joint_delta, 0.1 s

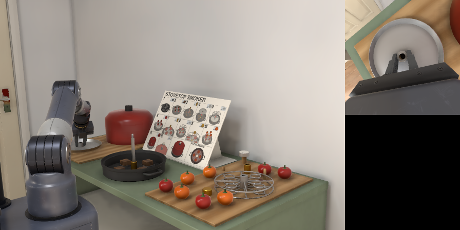R joints -54 74 30 13 46 156, 489 644 30, 17 49 -85, 95 -32 0, 26. Torso joints 512. Base. Camera -413 -1142 562, 62 75 -20, 77 -64 -3

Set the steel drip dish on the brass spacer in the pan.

R500487506498507501490 B500500500
